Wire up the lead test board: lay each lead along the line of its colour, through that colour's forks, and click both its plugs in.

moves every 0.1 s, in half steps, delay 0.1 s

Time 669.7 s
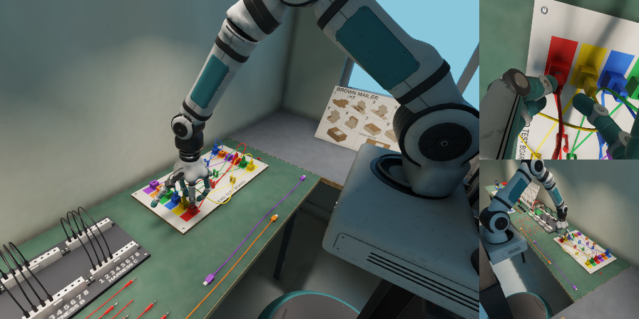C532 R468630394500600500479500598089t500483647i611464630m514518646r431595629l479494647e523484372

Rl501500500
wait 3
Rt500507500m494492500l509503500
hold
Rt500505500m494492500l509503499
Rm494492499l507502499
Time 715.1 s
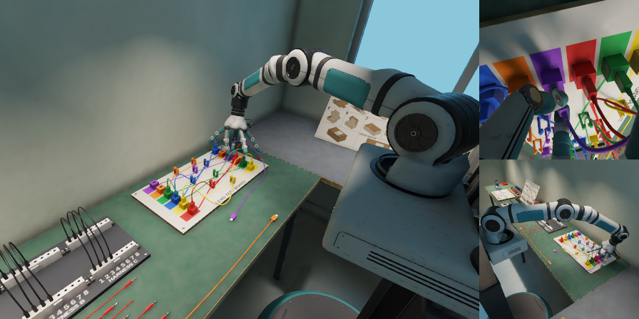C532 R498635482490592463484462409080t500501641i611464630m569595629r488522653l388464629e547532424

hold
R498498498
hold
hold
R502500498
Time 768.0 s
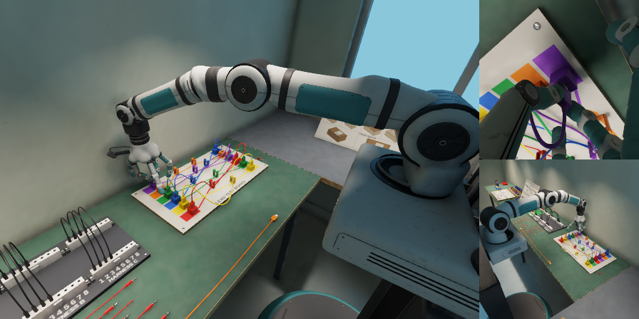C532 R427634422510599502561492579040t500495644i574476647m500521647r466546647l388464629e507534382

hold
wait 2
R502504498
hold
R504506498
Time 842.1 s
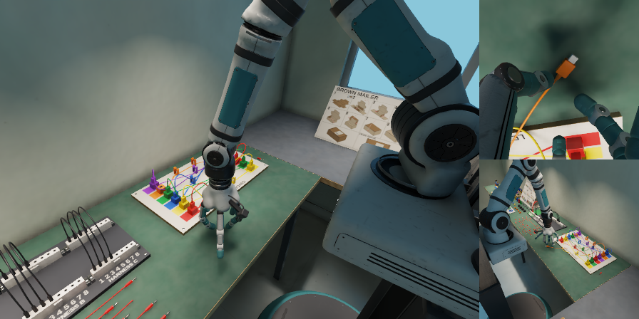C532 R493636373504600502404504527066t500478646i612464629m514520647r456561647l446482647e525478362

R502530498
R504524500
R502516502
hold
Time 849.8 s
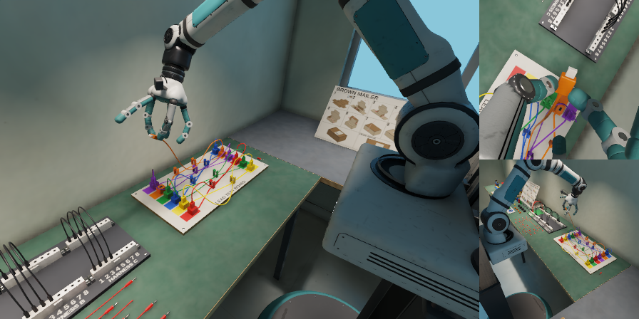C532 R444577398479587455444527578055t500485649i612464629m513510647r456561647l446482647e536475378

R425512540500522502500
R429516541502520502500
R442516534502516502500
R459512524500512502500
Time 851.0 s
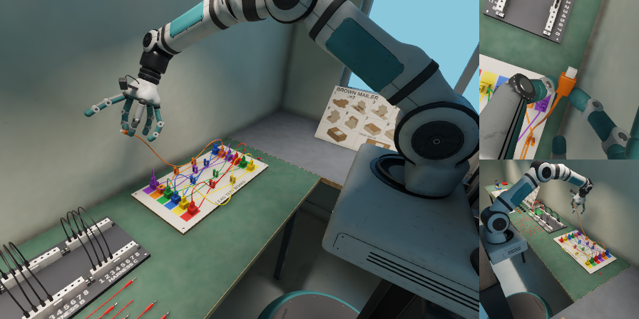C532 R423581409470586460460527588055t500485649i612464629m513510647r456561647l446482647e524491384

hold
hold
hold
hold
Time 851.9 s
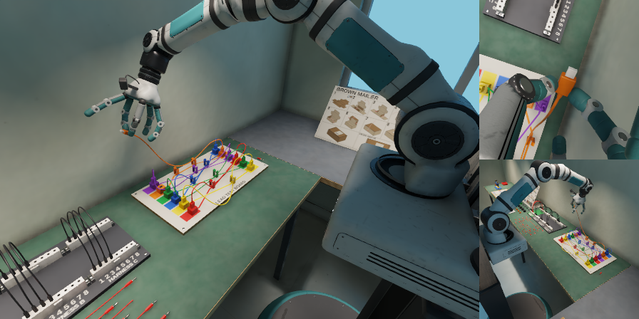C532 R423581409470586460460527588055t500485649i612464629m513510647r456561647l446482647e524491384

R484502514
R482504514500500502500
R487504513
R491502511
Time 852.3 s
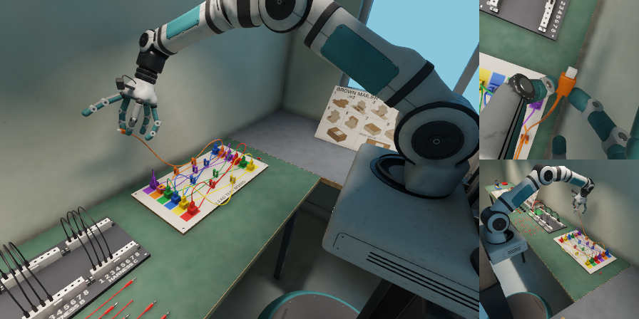C532 R420582411470587460459526588055t500485649i612464629m513510647r456561647l446482647e522496386

R495500508
hold
R502498500
hold
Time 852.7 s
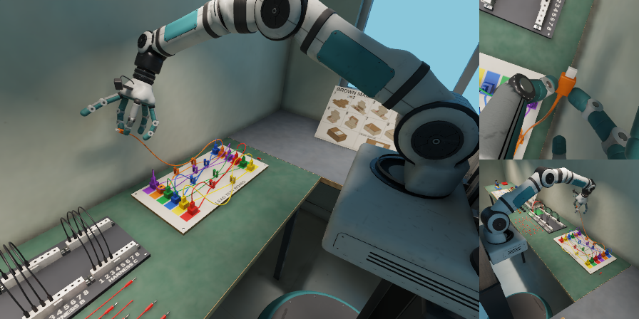C532 R418583413470587460459526588055t500485649i612464629m513510647r456561647l446482647e520499387

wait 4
R504498498
hold
hold
hold
R504504500
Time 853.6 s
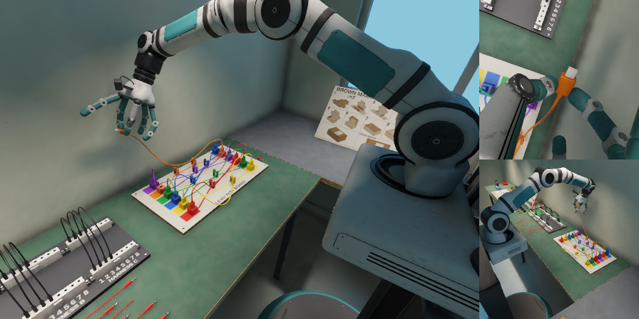C532 R418583413470587460459526588055t500485649i612464629m513510647r456561647l446482647e521499387

R504512500
R502518500
R502520502
R504520500
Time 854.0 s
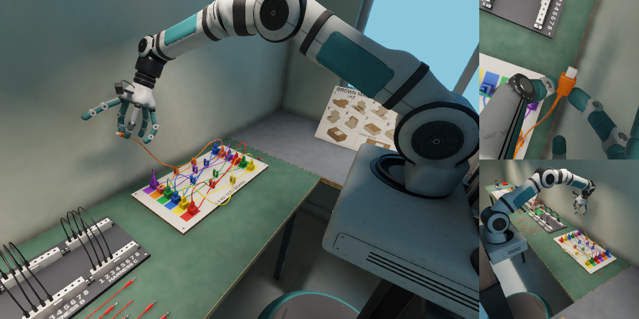C532 R418586413470587460459526588055t500485649i612464629m513510647r456561647l446482647e520500387

R504518500
R504518500
R502516500
R502512500
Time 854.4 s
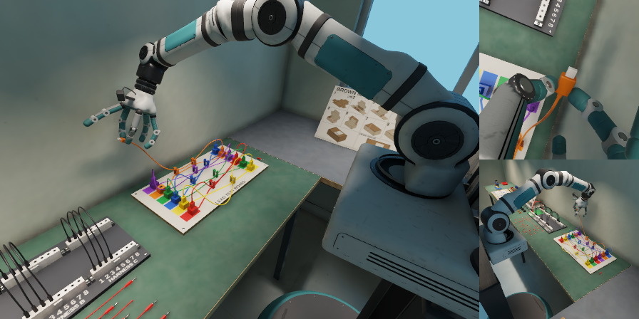C532 R418591413470587460459526588055t500485649i612464629m513510647r456561647l446482647e519502388

R502508500
hold
hold
hold
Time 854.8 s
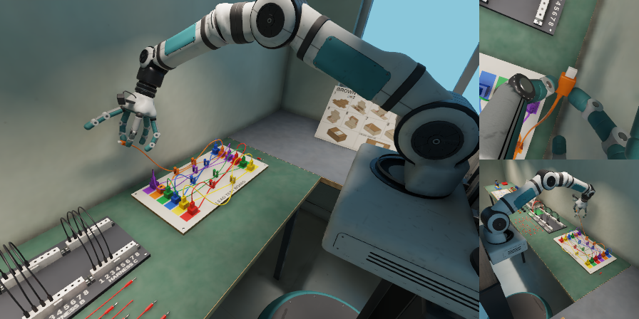C532 R418593413470587460459526588055t500485649i612464629m513510647r456561647l446482647e519503388

R510518499504494496500
R517540496509490493500
R521550494513490491500
R525548495517488490500
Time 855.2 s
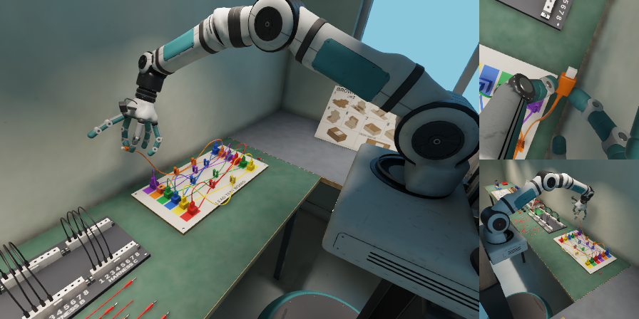C532 R420599412475589463456524587055t500485649i612464629m513510647r456561647l446482647e518504388

R528544497519488488500
R530544497522488486500
R532544499524490486500
R532544499523490488500
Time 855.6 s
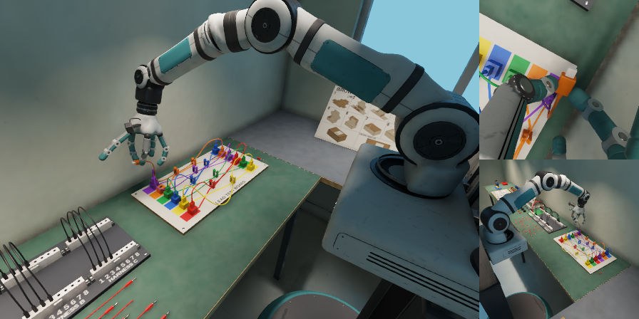C532 R426610412486596475450515585055t500485649i612464629m513510647r456561647l446482647e516505385

R532544501523490488500
R530546505523492490500
R522548504519496492500
R516550504515498492500
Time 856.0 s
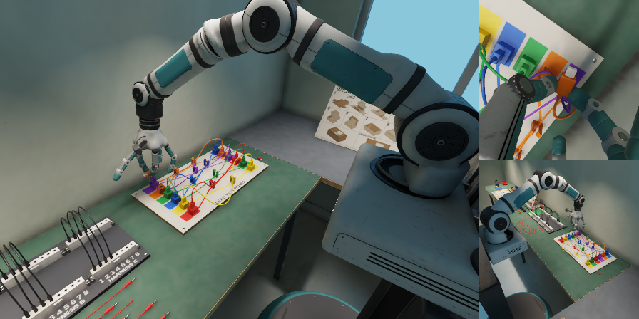C532 R432620413495599491445505584055t500485649i612464629m513510647r456561647l446482647e514504381

R510546503513498493500
R506538503511498495500
R504520500506500499500
R504506500
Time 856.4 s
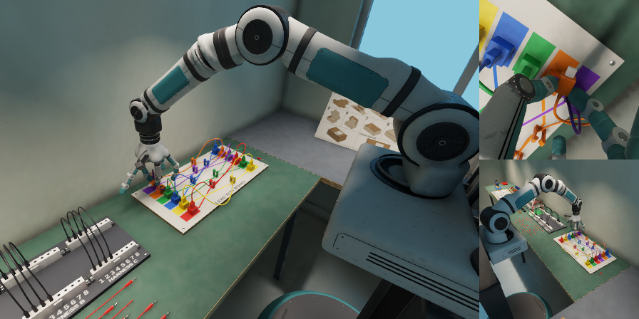C532 R434630414500600500444500583055t500485649i612464629m513510647r456561647l446482647e512509380

hold
hold
R502510500500504500500
R502520500500506500500
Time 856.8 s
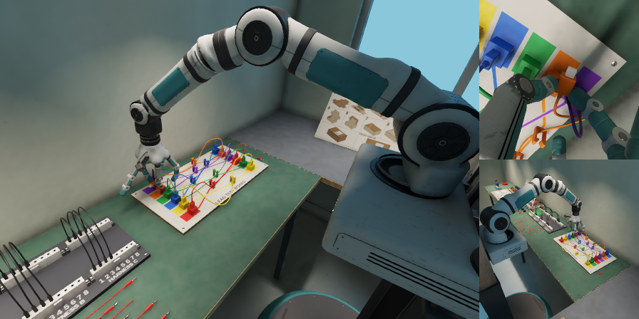C532 R434630414500600500445500584055t500485649i612464629m513510647r456561647l446482647e511510380

R502524500500504500500
R504520502
R504510502
R502502500
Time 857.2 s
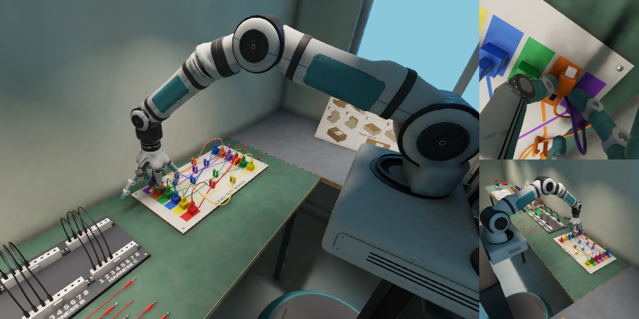C532 R434636414500600500447500585055t500485649i612464629m513510647r456561647l446482647e510513380

hold
hold
R504504500t500498497m491500499
R504512502t500493498m486500499
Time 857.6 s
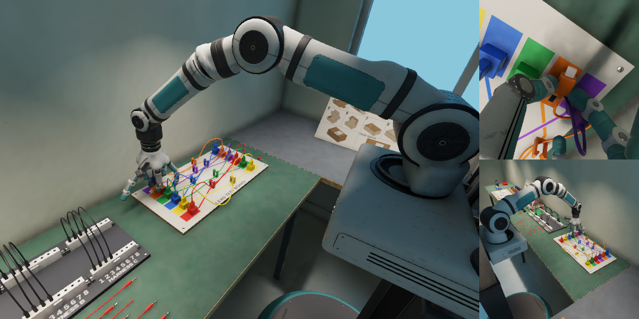C532 R434636414500600500447500585055t500485649i612464629m513510647r456561647l446482647e510514380

R502514502t500491498m486501499
R502514500t500495497m487499497
R504512500t500501499m490499497
R508512501t500506500m495500497
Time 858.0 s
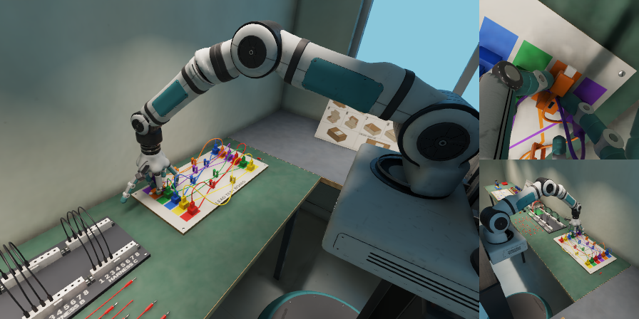C532 R433639414499600500447499585056t500477645i612464629m503509647r456561647l445483647e510516380

R508512503t500509502m501502499
R508514503t500511501m506504501
Rt500511500m509504501
Rt500513497m509503502
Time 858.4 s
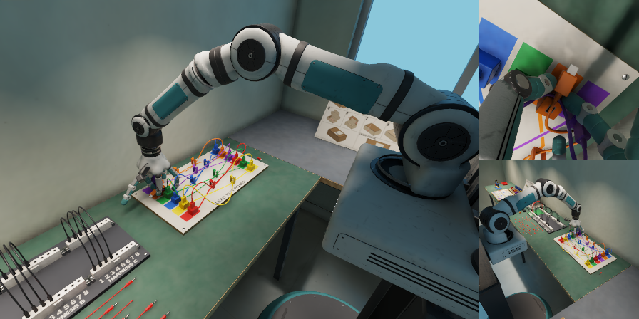C532 R434641414500600500447500585054t500484648i612464629m507512647r456561647l446483647e509517380

Rt500510495m506499501
Rt500505493m501494500
Rt500493497m497493499
Rt500493497m496494499
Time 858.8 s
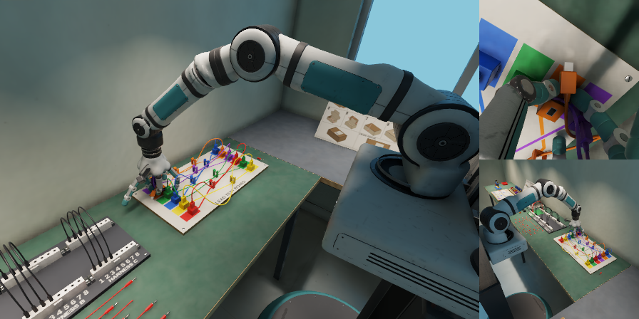C532 R434641414500600500447500585055t500488646i612464629m514513649r456561647l446483647e509518380

Rt500491497
Rt500495500m498497499
Rt500500503
Rt500504503m500499500
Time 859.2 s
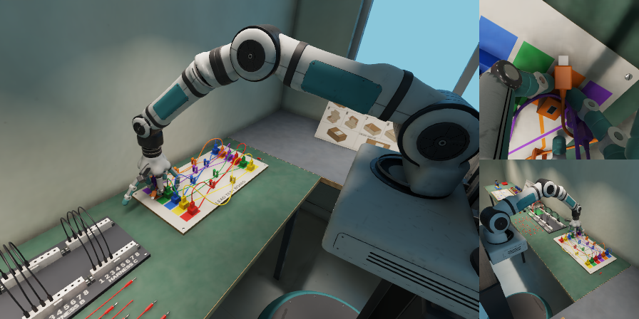C532 R434641414500600500447500585057t500479644i612464629m510508647r456561647l446483647e509518381

hold
hold
hold
hold
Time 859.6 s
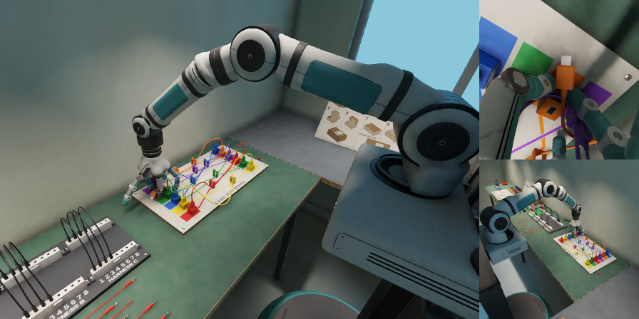C532 R434641414500600500447500585054t500483646i612464629m510507647r456561647l446483647e509518381

Rt500501500
hold
hold
hold
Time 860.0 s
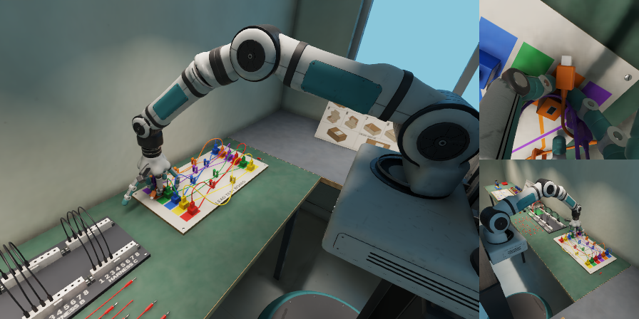C532 R434641414500600500447500585054t500483646i612464629m510507647r456561647l446483647e509518381

Rt500492500m503507500r497503500
Rm502508500r493510497
Rt500494500m501508500r490514495
Rm502508500r490514494
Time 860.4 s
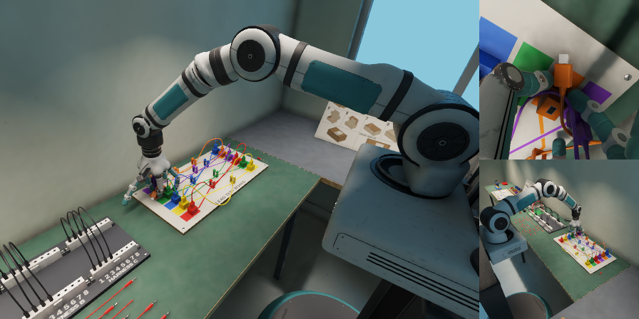C532 R434641414500600500447500585066t500477646i612464629m512513647r452567645l446483647e509518381

Rm503507500r490513493
Rm504506499r491513492
Rm504505499r493510493
Rm503504500r495507495
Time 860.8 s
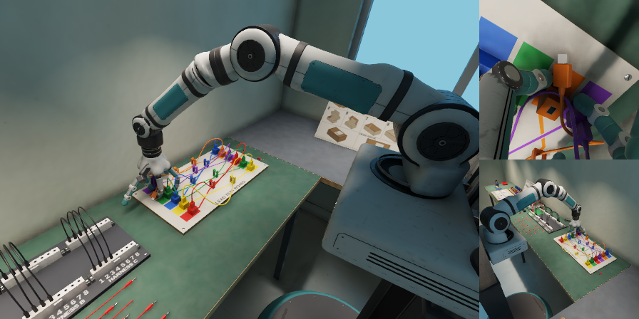C532 R434641414500600500447500585085t500476646i612464629m515520646r440583637l446483647e509518381

Rr496505497
hold
Rr497504497
Rr497504497
Rr497504497
R502494498502498500500r497504497
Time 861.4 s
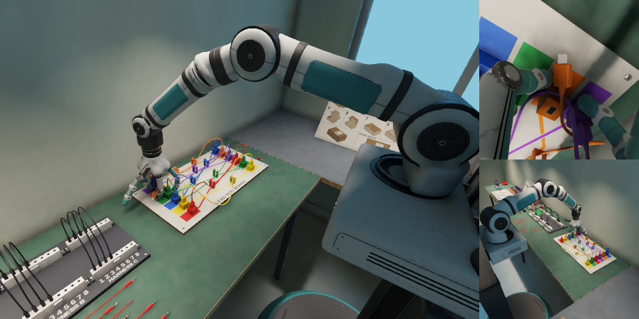C532 R434641414500600500447500585094t500476646i612464629m517523647r434591632l446483647e509518381

R502490496504492502500r498503497
R501486494508482505500
R501486492511474507500
R499486490515468508500
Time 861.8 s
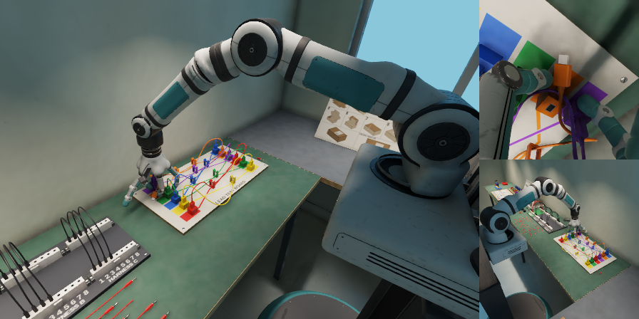C532 R433639413497600504439495579095t500476646i612464629m517523647r433593631l446483647e510515379

R499490490517464508500
R499496492517462508500
R501500492517462508500
R503506492515466508500
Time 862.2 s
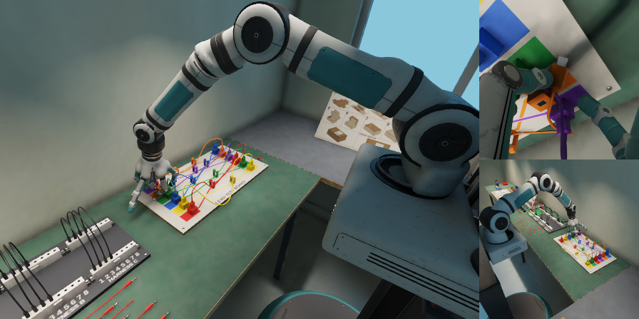C532 R432638411489598515421482559095t500476646i612464629m517523647r433592631l446483647e510508376

R503506492513472507500
R502508496510480505500
R502506498506488505500
R504504500502494502500
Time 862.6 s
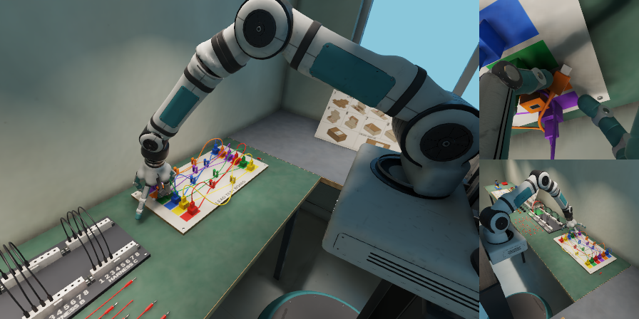C532 R432640410481596521412474541095t500476646i612464629m517523647r433592631l446483647e511506373

hold
hold
hold
R500498502501500510500
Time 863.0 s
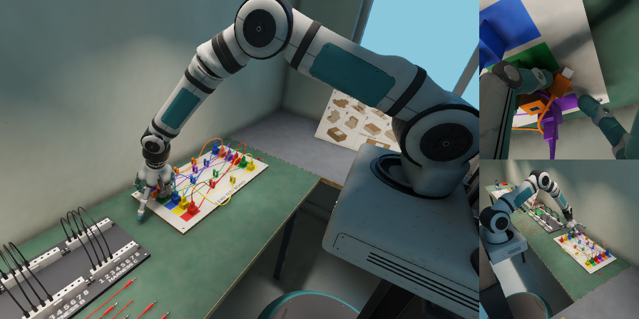C532 R432640410480596521412473539095t500476646i612464629m517523647r433592631l446483647e511506373

R500498502500500518500
R502498500499500514500
R502498500499500506500
R502498500
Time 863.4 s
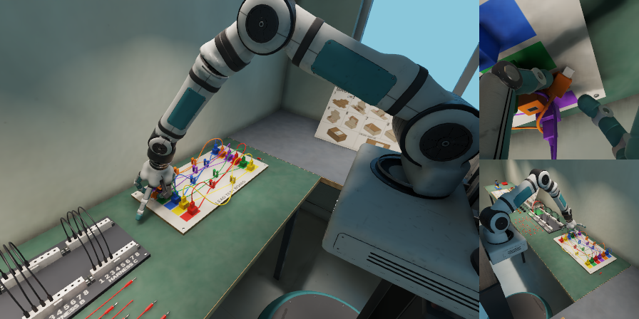C532 R432640410472594521415466539095t500476646i612464629m517523647r433592631l446483647e512504374

hold
hold
Rm495493500
hold
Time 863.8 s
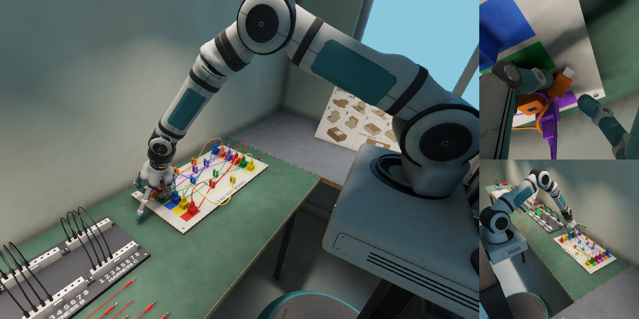C532 R432640410472594521415465539095t500476646i612464629m517523647r433592631l446483647e512504374

hold
hold
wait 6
R502500500
hold
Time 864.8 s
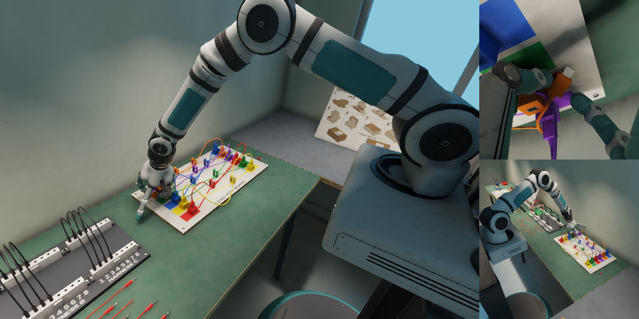C532 R432640410472594521415465539090t500476646i612464629m512516647r433592631l446483647e512504374

hold
hold
Rt500508500m497496500
hold
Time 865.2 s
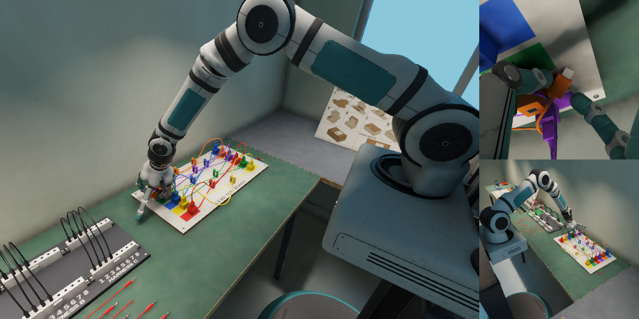C532 R432641410472594521415465539090t500476646i612464629m512516647r433592631l446483647e512504374

Rm497496500
Rm497496500
hold
Rt500502500m497495499
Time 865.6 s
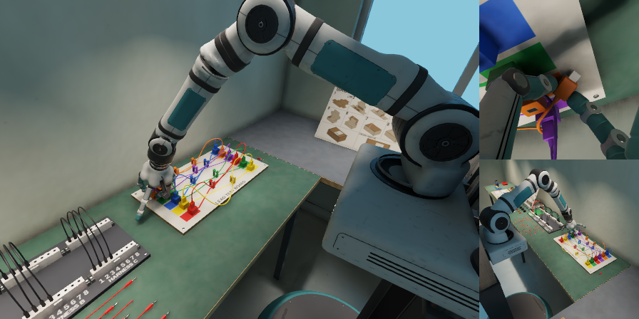C532 R432641410472594521415465539082t500483647i612464629m509513647r433592631l446483647e512504374

Rm496494499
Rt500503499m496493497
Rt500504499m495492496
Rt500505497m497494496
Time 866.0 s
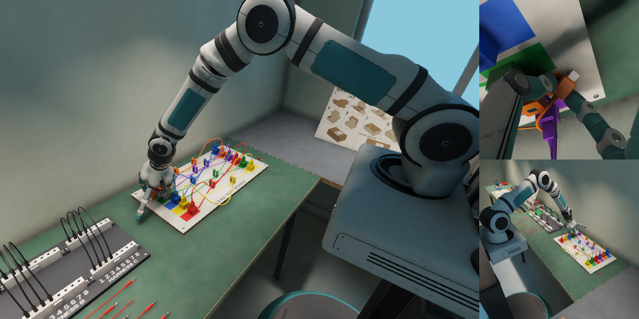C532 R432641410472594521415465539080t500483647i612464629m507511648r433592631l446483647e512504374

Rt500506496m499496497
hold
hold
hold
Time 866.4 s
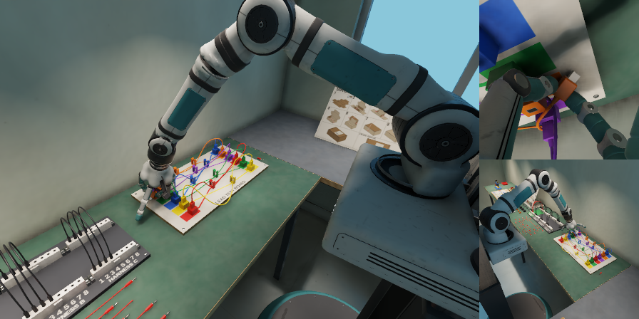C532 R432641410472594521415465539080t500485646i612464629m508512648r433592631l446483647e512504374

R504494500t500498502m499496498
R504492502t500496503m498494496
R504488502t500495503m497492495
R504486500t500498502m496492495
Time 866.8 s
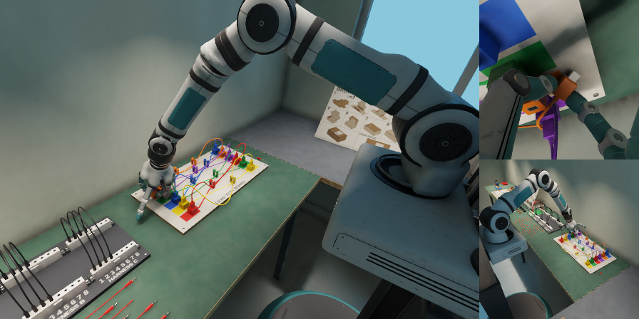C532 R432640410472594521415465539081t500482648i612464629m508511647r433592631l446483647e512503374

Rt500503499m497493496
R502494500t500508496m498495498
hold
hold
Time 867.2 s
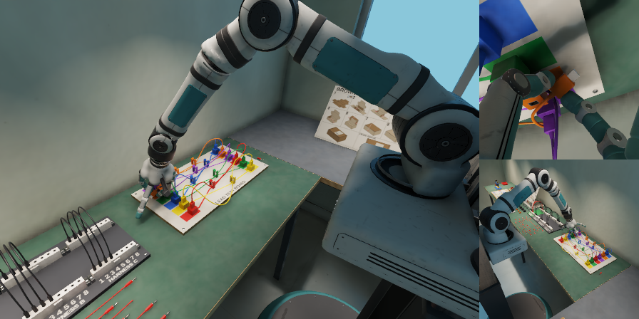C532 R432639410472594521415465539080t500480649i612464629m506507645r433592631l446483647e512502374

Rt500505497m501503502
Rt500507496m502504502
Rt500508495
Rm500499499
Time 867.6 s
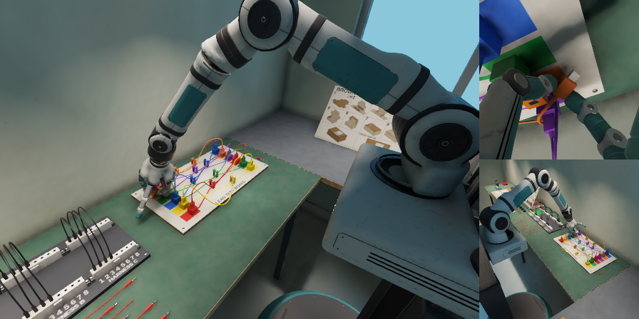C532 R432638410472594521415465539080t500484646i612464629m508512648r433592631l446483647e512502374

Rt500508499m498496498
Rt500512498m492486492
Rt500512498
Rt500513497
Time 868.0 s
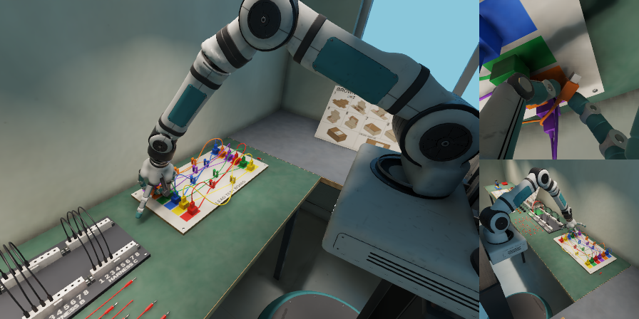C532 R432638410472594521415465539079t500489646i612464629m509515649r433592631l446483647e512502374

hold
Rt500511495
Rt500509493
hold
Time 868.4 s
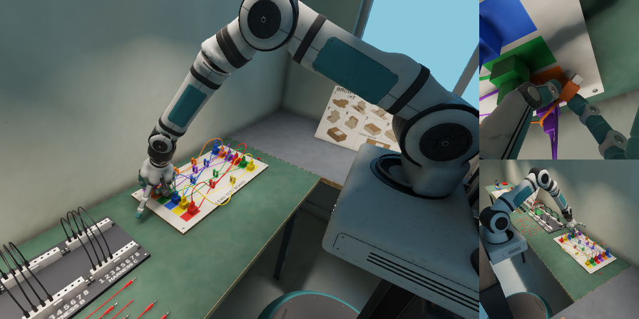C532 R432638410472594521415465539078t500491649i612464629m508517649r433592631l446483647e512502374

hold
hold
hold
R500476500500506496500
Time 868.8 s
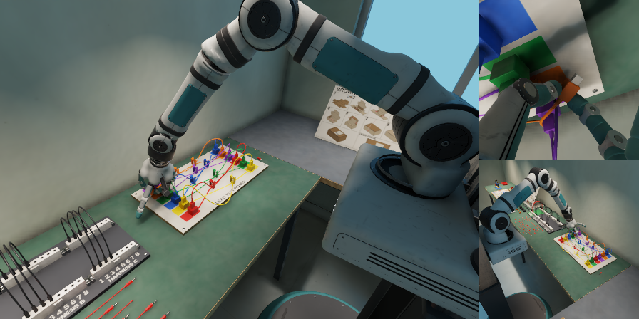C532 R432638410472594521415465539078t500491647i612464629m508516649r433592631l446483647e512502374

R498456500499512494500
R500450502497520490500
R504458504496526483500
R503464506494528483500
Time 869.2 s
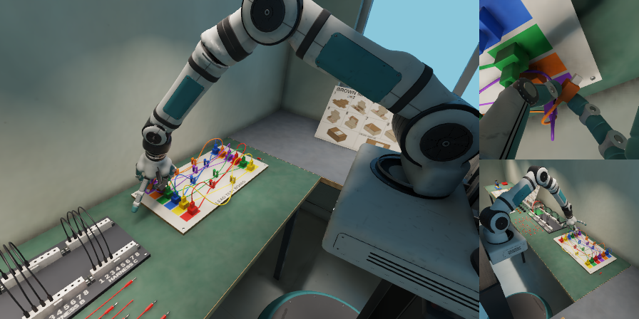C532 R432632410478595522417470547078t500491647i612464629m508516649r433592631l446483647e513499372

R507470509494530483500
R511474513496530481500
R514476518496528483500
R521486528497522488500
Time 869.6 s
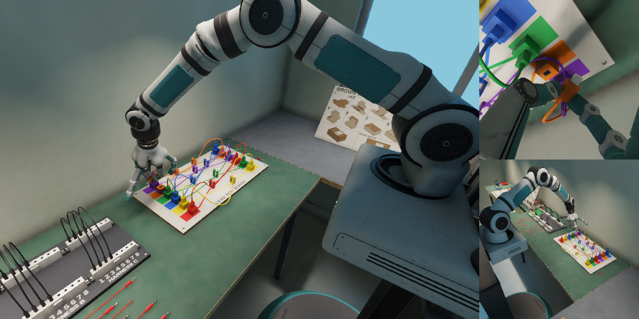C532 R433625412496598521426483565078t500491647i612464629m508516649r433592631l446483647e512501372

R528494539499514492500
R532502544498506496500
R532510542
R528522537
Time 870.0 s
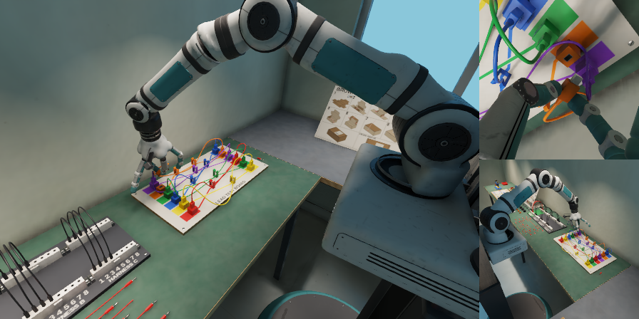C532 R439624420505598519433489574078t500491647i612464629m508516649r433592631l446483647e513503376

R521532532
R514538524
R507534513
R503520506
